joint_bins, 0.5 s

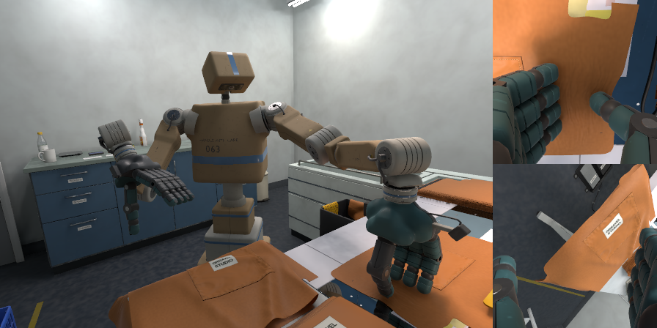R joints 44 14 105 49 -113 -47, 583 -74 921, 23 52 -82, 1 84 54, 156, tips 0 -96 181, 43 93 184, 14 93 184, -14 93 184, -43 93 184. L joints 65 41 29 -154 98 -63, 676 527 828, 1 2 -100, 70 -71 -1, 39, tips 0 34 180, 43 -31 183, 14 -31 183, -14 -31 183, -43 -31 183. Torso joints 401. Camera 1224 328 1202, -96 -20 -21, -19 98 -5

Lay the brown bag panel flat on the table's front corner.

128 128 128 128 128 128 255 128 128 128 128 128 128 128 128 128 128 128 128 128 128 128 128 128 128 128 128 128 50 128 124 128 128 132 128 128 132 128 128 132 128 128 132 128 128
